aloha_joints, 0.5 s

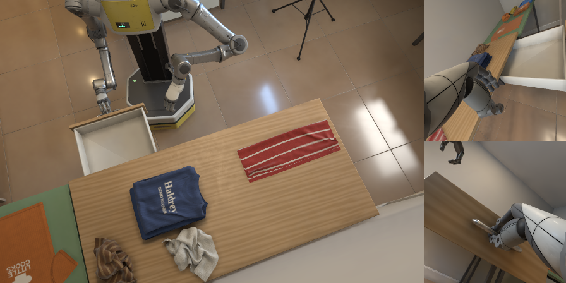R joints -24 7 -12 78 -10 50 12, 415 -239 706, 87 25 -42, 41 11 91, 0, tips 18 45 133, 25 53 135, 6 49 133, -11 50 130. L joints 23 55 -46 142 27 -73 46, 491 169 951, 7 -4 -100, -87 49 -8, 40, tips 14 -23 134, 25 -79 135, 6 -79 135, -12 -79 131. Torso joints 772. Base. Camera 1246 324 2459, -33 3 -94, 8 100 0
[0.409, 0.963, -0.798, 2.478, 0.466, -1.274, 0.806, 0.38, 0.014, -0.023, 0.134, 0.025, -0.079, 0.135, 0.006, -0.079, 0.135, -0.012, -0.079, 0.131, -0.426, 0.121, -0.209, 1.366, -0.182, 0.865, 0.209, 0.00, 0.018, 0.045, 0.133, 0.025, 0.053, 0.135, 0.006, 0.049, 0.133, -0.011, 0.050, 0.130, 0.772, 0.000, 0.000, 0.000]

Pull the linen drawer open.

[0.409, 0.963, -0.797, 2.478, 0.466, -1.273, 0.806, 0.38, 0.014, -0.023, 0.134, 0.025, -0.078, 0.135, 0.006, -0.079, 0.136, -0.012, -0.079, 0.131, -0.455, 0.128, -0.209, 1.379, -0.184, 0.881, 0.209, 0.00, 0.014, 0.073, 0.120, 0.019, 0.033, 0.126, 0.005, 0.044, 0.130, -0.011, 0.048, 0.129, 0.772, 0.000, 0.000, 0.000]
